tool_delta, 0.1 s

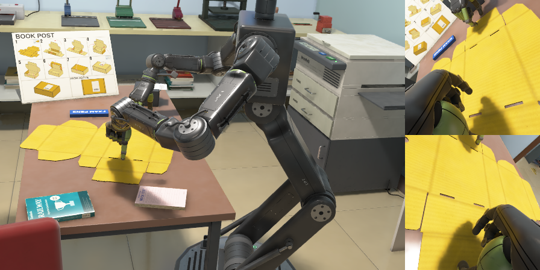R -180 733 1799, 2 100 4, -48 4 -87, 29, tips 16 16 121, 16 76 116, 6 43 72, -10 40 64, -21 39 57. L -214 715 1458, -7 99 8, 23 10 -97, 50, tips 16 -2 125, 15 -91 125, 6 -43 74, -10 -40 67, -21 -39 59. Base. Camera 762, 3 40 91, 100 -8 0

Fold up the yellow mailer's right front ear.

R544490499492500493501t499502486i499504493m500500503r500500503l500500502 L552494499495503503499t500500500i500500500m500500500r500500500l499500500 B500500500
